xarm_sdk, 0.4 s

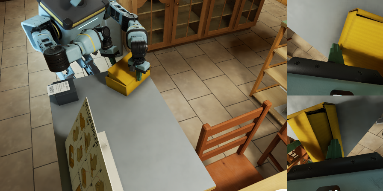R 426 -75 86, 34 0 -94, -94 -2 -34, 0. L 602 -73 78, 0 0 -100, -100 -4 0, 0. Base. Camera 1200 -835 946, -41 56 -72, 81 59 -1
right.set_servo_cartesian([425.8, -74.8, 85.5, -160.4, -0.4, -89.2])
right.set_gripper_position(0)
left.set_servo_cartesian([601.7, -72.8, 78.1, 179.8, 0.2, -87.8])
left.set_gripper_position(0)
base.move(0.0, 0.0, 0.0)

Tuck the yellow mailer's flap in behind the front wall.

right.set_servo_cartesian([426.5, -74.7, 85.1, -160.3, -0.4, -89.1])
left.set_servo_cartesian([582.8, -44.0, 129.0, 179.9, 0.1, -87.9])
base.move(0.1, 0.0, 0.0)
